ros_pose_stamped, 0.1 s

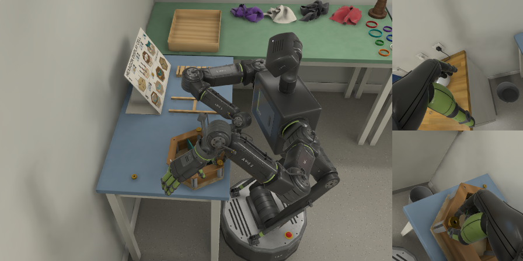R 321 75 964, 0 0 -100, 99 17 0, 14, tips 16 25 125, 15 64 126, 7 45 69, -10 42 62, -22 41 56. L 523 341 1286, -1 0 -100, -100 0 1, 96, tips 15 12 123, 21 -106 124, 4 -106 125, -13 -107 122, -28 -104 102. Base. Camera 621 955 2207, -15 -65 -75, -97 26 -3
right_pose: {position: {x: 0.3205, y: 0.0745, z: 0.9644}, orientation: {x: -0.646, y: -0.763, z: -0.001, w: 0.003}}
right_gripper: {position: 0.0141}
right_thumb: {thumb_x: 0.0157, thumb_y: 0.0255, thumb_z: 0.1250}
right_index: {index_x: 0.0150, index_y: 0.0644, index_z: 0.1260}
right_middle: {middle_x: 0.0070, middle_y: 0.0448, middle_z: 0.0688}
right_ring: {ring_x: -0.0097, ring_y: 0.0417, ring_z: 0.0617}
right_little: {little_x: -0.0219, little_y: 0.0408, little_z: 0.0555}
left_pose: {position: {x: 0.5232, y: 0.3413, z: 1.2865}, orientation: {x: 0.707, y: -0.707, z: -0.005, w: 0.004}}
left_gripper: {position: 0.0960}
left_thumb: {thumb_x: 0.0151, thumb_y: 0.0120, thumb_z: 0.1231}
left_index: {index_x: 0.0211, index_y: -0.1057, index_z: 0.1242}
left_middle: {middle_x: 0.0040, middle_y: -0.1062, middle_z: 0.1253}
left_ring: {ring_x: -0.0125, ring_y: -0.1069, ring_z: 0.1215}
left_little: {little_x: -0.0281, little_y: -0.1044, little_z: 0.1022}
base: {forward: 0.0000, left: 0.0000, turn_left: 0.000}

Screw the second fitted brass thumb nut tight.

right_pose: {position: {x: 0.3204, y: 0.0751, z: 0.9645}, orientation: {x: -0.647, y: -0.763, z: -0.001, w: 0.003}}
right_gripper: {position: 0.0175}
right_thumb: {thumb_x: 0.0108, thumb_y: 0.0225, thumb_z: 0.1240}
right_index: {index_x: 0.0190, index_y: 0.0664, index_z: 0.1250}
right_middle: {middle_x: 0.0069, middle_y: 0.0447, middle_z: 0.0688}
right_ring: {ring_x: -0.0097, ring_y: 0.0417, ring_z: 0.0611}
right_little: {little_x: -0.0217, little_y: 0.0408, little_z: 0.0556}
left_pose: {position: {x: 0.5232, y: 0.3417, z: 1.2863}, orientation: {x: 0.707, y: -0.707, z: -0.005, w: 0.004}}
base: {forward: 0.0000, left: 0.0001, turn_left: 0.000}
